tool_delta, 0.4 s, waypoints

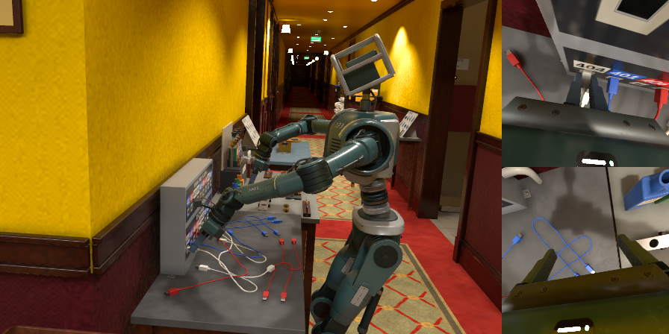R 19 487 2013, -33 94 4, 9 -1 100, 110. L -161 561 1416, -58 81 5, 9 0 100, 15. Base. Camera 645, 1 20 98, 100 -4 0

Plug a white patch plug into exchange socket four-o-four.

R500500500 L499500499500500500514 B500500500
